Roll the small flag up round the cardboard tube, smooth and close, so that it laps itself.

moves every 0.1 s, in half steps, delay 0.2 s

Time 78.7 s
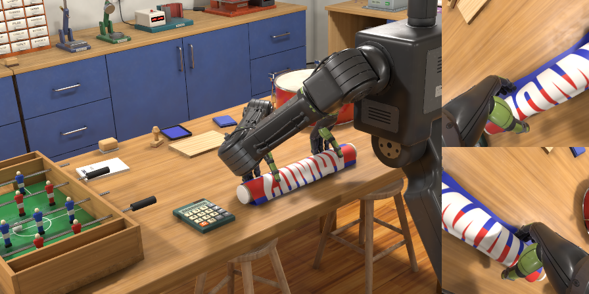C523 R570705701529588462446548569084t514498625i521596626m504597625r487596622l472597606e645652702 L520706664530587462553451431083t515502625i521404626m504404626r487404622l472403606e500650591

R509496489527500521500i500501500 L507496491528500522500i500502500m500501499
R509496489527500521500i499494502m500497500 L507496491528500522500i500506501m500502500
R507496491527500521500i499492502m500496500 L506496492527500521500
R506498492528500522500m500496500 L506498492527500521500m500501500
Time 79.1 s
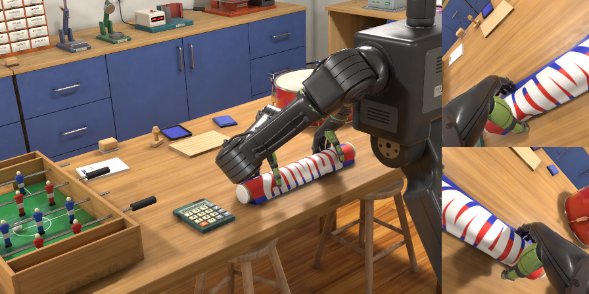C523 R571706700515597481441524577089t514498625i522604624m504600625r487596622l472597606e654653701 L521706663515597481559476423086t515502625i521400624m504403625r487404622l472403606e499651583

R506498492528500522500 L506500492528500522500
R507500491527500521500i500499500 L507500491527500521500
R509500489527500521500e528510481 L507500491527500521500
R507500491527500521500 L507500491528500522500
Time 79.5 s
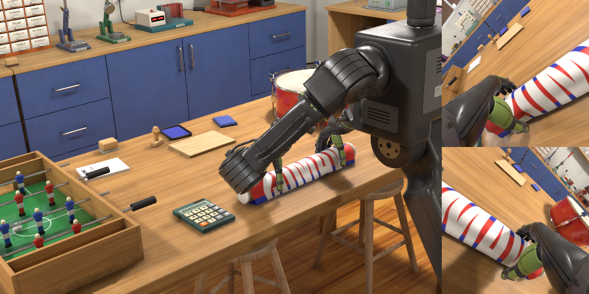C523 R572706700499600502439498579084t514498625i521596625m504596625r487597622l472597606e662656697 L521706662499600502561502421083t515502625i521404625m504404625r487404622l472403606e501653574

R506500492526502522500 L506500492527500521500e514510473
R503500492524500521500 L504500495524500518500
R498498503519500515500 L496498505519500515500
R488496516 L488496516
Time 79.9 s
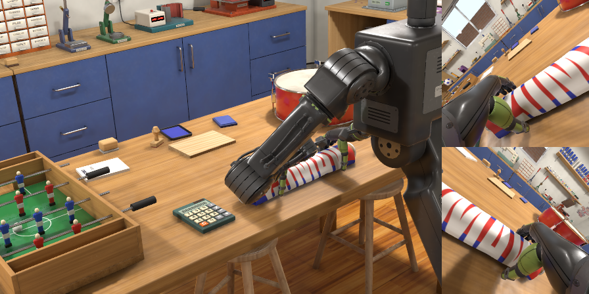C523 R572706699483596522442472577083t514498625i521596625m504596625r487596622l472597606e668658692 L522706661484596522559527424083t515502625i521404625m504404625r487404622l472403606e504656567

R482490524 L483490525
R483480522 L483480522
R486474517 L486474517
R488472516 L488472516
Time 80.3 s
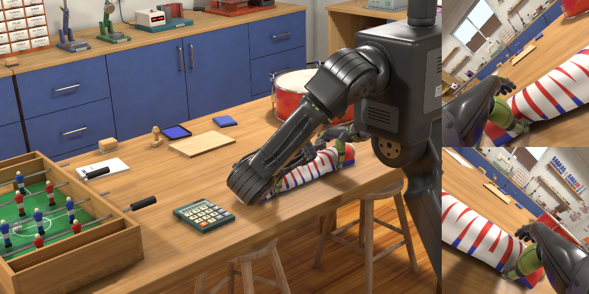C523 R569705703479594527443465575083t514498625i521596625m504596625r487597622l472597606e668659691 L519705666479594527558534426083t515502625i521404625m504404625r487404622l472403606e505657567

R486474517 L486472517
R485476519e486488517 L485476519
R484476523e485488519 L484478521
R484480523e486490515 L483480522
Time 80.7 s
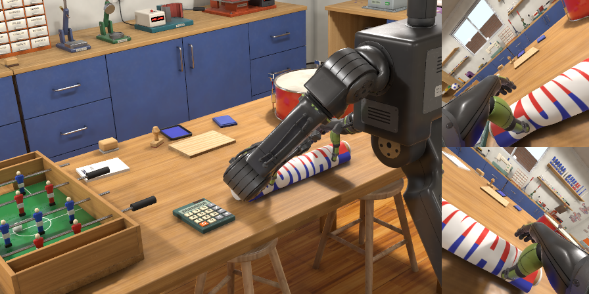C523 R566699706479594527443465575083t514498625i521596625m504596625r487596622l472597606e665658693 L516699670479594527558534426083t515502625i521404625m504404625r487404622l472403606e503656570

R483482522 L482480524
R482482524 L483480522
R484482521 L484482521e490490520
R488478516 L488478516e489488517
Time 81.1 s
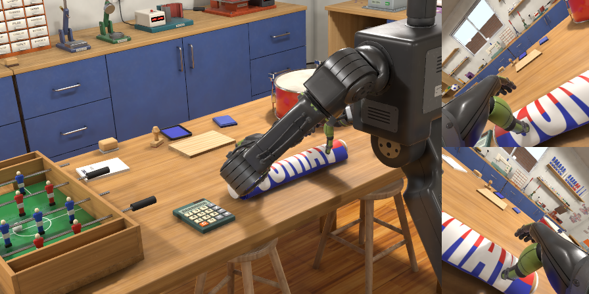C523 R562695712479594527443465575083t514498625i521596625m504596625r487597622l472597606e662656697 L512695675479594527558534426083t515502625i521404625m504404625r487404622l472403606e501654574

R493480509 L493480509
R496488505 L499488504
hold
hold
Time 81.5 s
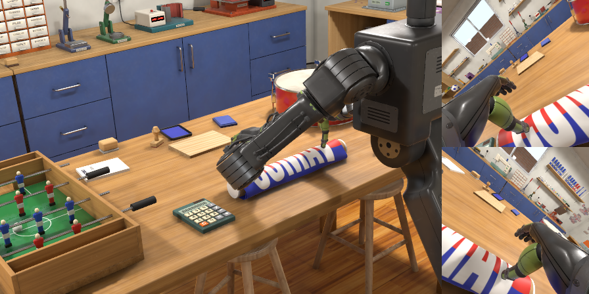C523 R559691715479594527443465575083t514498625i521596625m504596625r487597622l472597606e659654699 L509692678479594527558534426083t515502625i521404625m504404625r487404622l472403606e500652577

hold
hold
hold
hold
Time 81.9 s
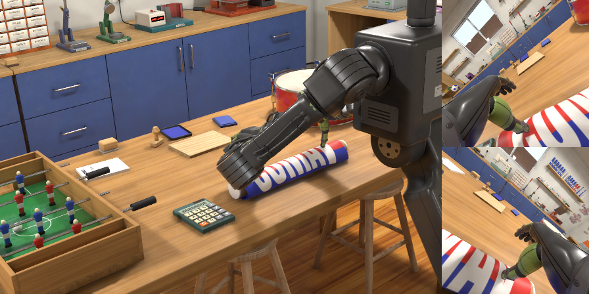C523 R559691715479594527443465575083t514498625i521596625m504596625r487597622l472597606e659654699 L509692678479594527558534426083t515502625i521404625m504404625r487404622l472403606e500652577

hold
R504498495494500495500 L502500497494500495500
R505502494486498489500 L502502494486500489500
R505504494479498484500 L505502494479500484500
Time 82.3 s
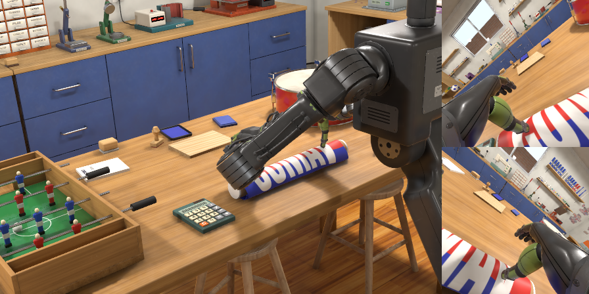C523 R559692715479594527443466575083t514498625i521596625m504596625r487596622l472597606e659654699 L509692678480594527558534426083t515502625i521404625m504404625r487404622l472403606e500652577

R508506493476500479500 L507504491473500479500
R507504491473500476500 L507506491472500478500
R509504489472500478500 L507506491472500478500
R509508489472500478500e475482516 L509506489470500477500e492482529
